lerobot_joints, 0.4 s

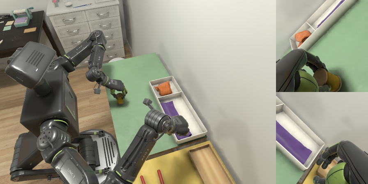R joints 105 62 -81 97 83 -77 26, 533 -309 954, 0 0 -100, 99 17 0, 22, tips 15 28 124, 24 66 125, 6 65 125, -10 40 66, -21 39 60. L joints 104 32 -93 140 61 -89 98, 355 48 846, 5 -1 -100, -98 20 -5, 17, tips 15 -29 124, 24 -61 125, 6 -61 124, -10 -40 61, -21 -39 55. Torso joints 242. Base. Camera 315 -593 1619, 15 63 -76, 96 -29 -5
{"right_j1.pos": 104.5, "right_j2.pos": 61.9, "right_j3.pos": -81.3, "right_j4.pos": 96.6, "right_j5.pos": 83.3, "right_j6.pos": -77.1, "right_j7.pos": 26.1, "right_grip.pos": 23, "right_thumb_x.pos": 14.8, "right_thumb_y.pos": 28.1, "right_thumb_z.pos": 124.4, "right_index_x.pos": 23.7, "right_index_y.pos": 65.6, "right_index_z.pos": 125.2, "right_middle_x.pos": 6.1, "right_middle_y.pos": 65.4, "right_middle_z.pos": 125.3, "right_ring_x.pos": -9.8, "right_ring_y.pos": 40.1, "right_ring_z.pos": 65.8, "right_little_x.pos": -21.1, "right_little_y.pos": 38.9, "right_little_z.pos": 59.5, "left_j1.pos": 103.5, "left_j2.pos": 32.1, "left_j3.pos": -93.3, "left_j4.pos": 140.1, "left_j5.pos": 60.7, "left_j6.pos": -88.8, "left_j7.pos": 98.2, "left_grip.pos": 18, "left_thumb_x.pos": 15.2, "left_thumb_y.pos": -28.6, "left_thumb_z.pos": 124.0, "left_index_x.pos": 23.7, "left_index_y.pos": -61.4, "left_index_z.pos": 125.0, "left_middle_x.pos": 6.2, "left_middle_y.pos": -60.6, "left_middle_z.pos": 124.5, "left_ring_x.pos": -9.7, "left_ring_y.pos": -39.9, "left_ring_z.pos": 60.9, "left_little_x.pos": -20.7, "left_little_y.pos": -39.2, "left_little_z.pos": 55.0, "t1.pos": 241.7, "forward.pos": 0.0, "left.pos": 0.0, "turn_left.pos": 0.0}

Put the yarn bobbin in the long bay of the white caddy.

{"right_j1.pos": 104.5, "right_j2.pos": 61.8, "right_j3.pos": -81.3, "right_j4.pos": 96.5, "right_j5.pos": 83.3, "right_j6.pos": -77.2, "right_j7.pos": 26.1, "right_grip.pos": 23, "right_thumb_x.pos": 15.0, "right_thumb_y.pos": 27.3, "right_thumb_z.pos": 124.3, "right_index_x.pos": 23.9, "right_index_y.pos": 65.0, "right_index_z.pos": 125.6, "right_middle_x.pos": 6.0, "right_middle_y.pos": 65.3, "right_middle_z.pos": 125.3, "right_ring_x.pos": -9.9, "right_ring_y.pos": 40.2, "right_ring_z.pos": 65.4, "right_little_x.pos": -20.8, "right_little_y.pos": 38.8, "right_little_z.pos": 59.4, "left_j1.pos": 108.9, "left_j2.pos": 32.8, "left_j3.pos": -88.0, "left_j4.pos": 138.0, "left_j5.pos": 70.0, "left_j6.pos": -89.4, "left_j7.pos": 94.9, "left_grip.pos": 3, "left_thumb_x.pos": 16.8, "left_thumb_y.pos": -44.8, "left_thumb_z.pos": 118.7, "left_index_x.pos": 22.3, "left_index_y.pos": -53.1, "left_index_z.pos": 122.5, "left_middle_x.pos": 5.8, "left_middle_y.pos": -53.6, "left_middle_z.pos": 122.3, "left_ring_x.pos": -9.7, "left_ring_y.pos": -40.9, "left_ring_z.pos": 58.0, "left_little_x.pos": -20.7, "left_little_y.pos": -39.2, "left_little_z.pos": 53.0, "t1.pos": 241.4, "forward.pos": 0.0, "left.pos": 0.0, "turn_left.pos": 0.0}
